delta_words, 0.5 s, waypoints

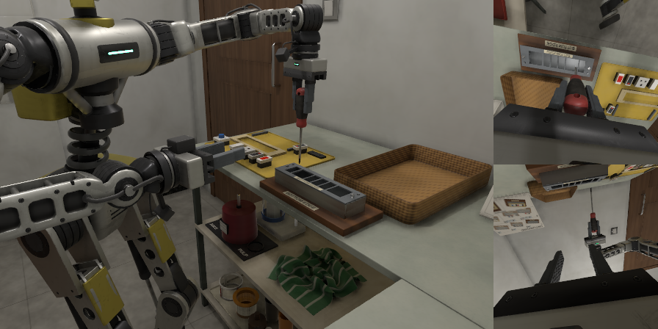R -39 217 607, 74 1 67, -67 5 74, 48. L 138 202 889, -1 100 0, -51 -1 86, 33. Base. Camera 1246, -1 37 93, 100 2 0

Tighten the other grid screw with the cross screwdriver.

R right 0 L right 21 up 2 near 33 ccw 52 close 33 B500500500
